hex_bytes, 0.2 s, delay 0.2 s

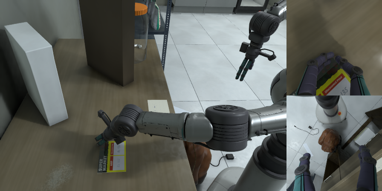R 375 389 651, 0 100 0, -67 0 -74, 83, tips 0 -50 96, 8 49 97, -8 49 97. L -105 516 442, -51 80 33, 64 9 76, 4, tips 0 7 96, 8 -6 96, -8 -11 98. Camera 531, 2 61 79, 100 -4 0

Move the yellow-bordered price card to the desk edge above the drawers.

8008008008008008000008008008008008008008008008007ED8347FA800800800FFF80080080080080080080080C7F6
